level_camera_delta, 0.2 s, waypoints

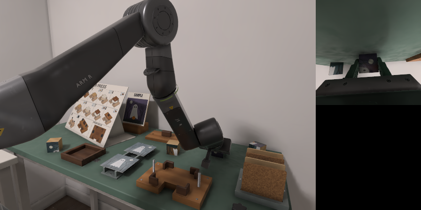R 247 342 721, 38 62 69, -88 0 48, 47. Base. Camera 366, 0 20 98, 100 -1 0

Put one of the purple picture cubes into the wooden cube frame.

R465453502506505514490 B500499500
